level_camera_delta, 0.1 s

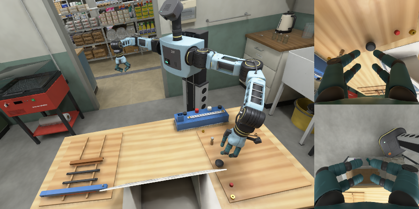R -354 535 1225, 0 100 0, 100 0 8, 13, tips 19 -15 109, 19 14 109, -19 15 109, -19 -15 109. L 231 646 459, -26 96 9, -29 1 -96, 28, tips 19 22 131, 19 -22 131, -19 -22 131, -19 21 131. Base. Camera 770, -9 60 80, 99 14 0

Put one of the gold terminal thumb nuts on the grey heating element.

R500500500500500500499t500501500i500500500m500499500r500500500 L503516456500458504501i500500500m500500500r500500500 B500500500
